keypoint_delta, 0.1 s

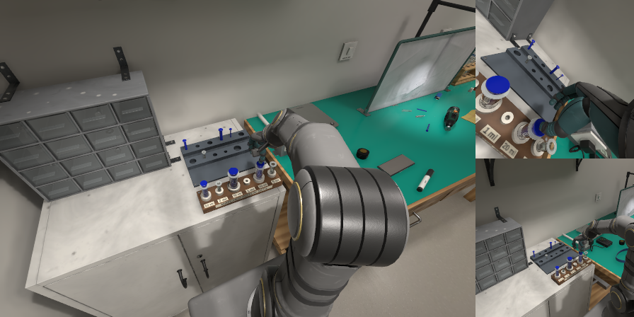R 62 495 491, 0 100 0, -40 0 92, 35, tips 13 16 104, 20 63 105, 5 63 105. Base. Head -24 46. Camera 602, 0 72 70, 100 0 0

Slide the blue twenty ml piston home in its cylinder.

R500493501502500497498500505t499499500i500500500m500500500 B500500500
